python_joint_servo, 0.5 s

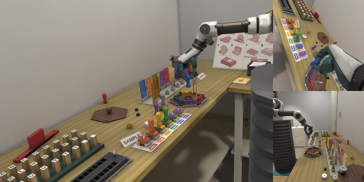R joints -3 66 93 83 -55 -28, 425 -505 170, -1 1 -100, 91 42 0, 15, tips 15 30 124, 24 60 125, 6 59 125, -10 43 56, -22 42 51. Torso joints 451. Base. Camera 146 743 546, 38 -87 -32, -92 -37 -10
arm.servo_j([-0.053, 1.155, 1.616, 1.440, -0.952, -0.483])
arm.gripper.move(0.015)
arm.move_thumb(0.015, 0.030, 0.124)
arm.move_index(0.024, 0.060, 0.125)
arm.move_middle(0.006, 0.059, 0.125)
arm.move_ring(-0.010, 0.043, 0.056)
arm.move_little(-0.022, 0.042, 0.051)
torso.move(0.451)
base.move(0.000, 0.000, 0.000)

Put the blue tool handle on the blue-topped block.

arm.servo_j([0.365, 0.796, 1.388, 1.363, -1.567, -1.173])
arm.gripper.move(0.000)
arm.move_thumb(0.018, 0.055, 0.115)
arm.move_index(0.021, 0.047, 0.120)
arm.move_middle(0.005, 0.047, 0.119)
arm.move_little(-0.021, 0.041, 0.051)
